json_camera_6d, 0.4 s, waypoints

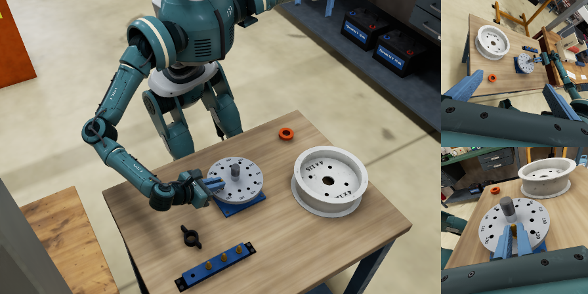R -4 109 1281, 74 -13 66, 58 61 -53, 10. L 297 -445 1351, -16 98 -9, -89 -18 -41, 110. Base. Camera 1137, 0 -67 -75
{"right": {"position": [-0.004, 0.109, 1.281], "rotation": [0.335, -0.782, -0.525, 0.585, 0.610, -0.535], "gripper": 0.010}, "left": {"position": [0.297, -0.445, 1.351], "rotation": [0.422, -0.014, -0.906, -0.893, -0.181, -0.413], "gripper": 0.110}, "base": [0.000, 0.000, 0.000]}

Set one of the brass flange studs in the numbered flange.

{"right": {"position": [-0.004, 0.112, 1.284], "rotation": [0.335, -0.782, -0.525, 0.584, 0.610, -0.535], "gripper": 0.000}, "left": {"position": [0.297, -0.445, 1.351], "rotation": [0.422, -0.014, -0.906, -0.893, -0.181, -0.413], "gripper": 0.110}, "base": [0.000, 0.000, 0.000]}
